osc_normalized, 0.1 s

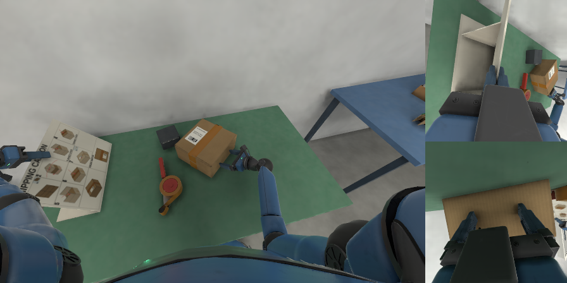R 558 -120 61, 55 67 -50, -78 63 0, 94. L 524 690 237, 56 -35 -75, 14 -85 50, 7. Base. Camera 104 -6 818, 61 -4 -79, -7 -100 0

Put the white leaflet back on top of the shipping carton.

[0.020, 0.032, -0.002, 0.000, 0.000, 0.000, -1.00, 0.000, 0.000, 0.000, 0.000, 0.000, 0.000, 1.00, 0.000, 0.000, 0.000]
